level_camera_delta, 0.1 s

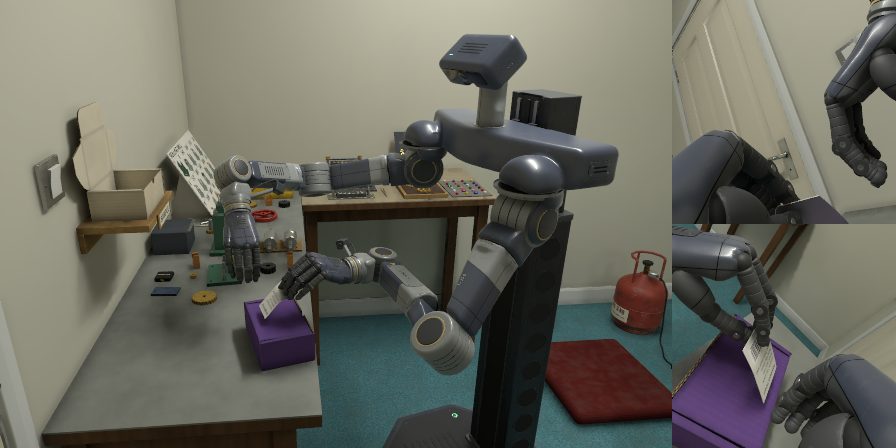R -193 525 1060, 1 100 -3, 28 -3 -96, 23, tips 15 28 125, 21 65 126, 4 66 125, -12 66 121, -27 68 109. L -108 529 996, -81 49 -33, 33 83 44, 0, tips 15 -41 124, 21 -52 125, 4 -46 124, -13 -47 122, -28 -49 109. Base. Camera 1466, 0 36 93, 100 0 0

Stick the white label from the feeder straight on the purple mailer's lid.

R500500500500500500501t500500500i500501500m500500500r500500500l500501500 L499506499499501503500t499497499i500504499m500501500l500500500 B500500500
